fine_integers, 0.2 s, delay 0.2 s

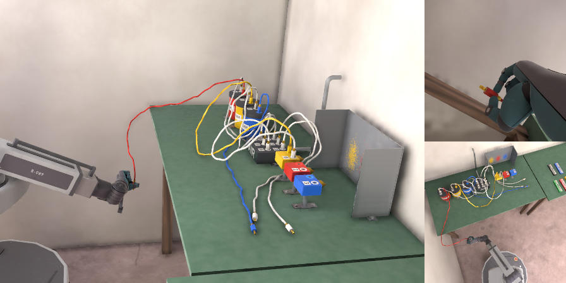R 469 461 520, 57 80 -20, -82 58 0, 0, tips 19 36 105, 21 57 103, 7 32 70, -8 29 64, -17 31 57. Base. Camera 994 -1402 1518, -9 92 -38, 99 12 5
46920,46063,52011,-8381,16224,6827,0,1881,3643,10457,2130,5694,10331,688,3223,6974,-754,2905,6444,-1683,3083,5703,0,0,0

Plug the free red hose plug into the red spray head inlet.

46887,46109,56309,-8373,16224,6839,0,1945,4624,9678,2121,4874,9827,685,3223,6962,-784,2926,6299,-1607,3088,5761,-6,2,1
